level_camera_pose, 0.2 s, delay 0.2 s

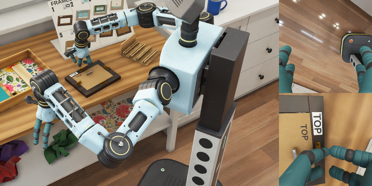R -250 1320 1627, -11 99 12, -67 -16 73, 0, tips 1 1 132, 19 13 106, -19 13 106, -19 -12 105. L -267 1102 994, 0 100 0, 45 0 90, 112, tips 19 66 131, 19 -66 131, -19 -66 131, -19 66 131. Base. Camera 1371, 2 68 73, 100 -3 0
R437830657489599512433484573000t500500500i500500500m500500500r500500500 L433775499500600500545500590112t500500500i500500500m500500500r500500500 B500500500

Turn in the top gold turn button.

R438834655488598513433482572000
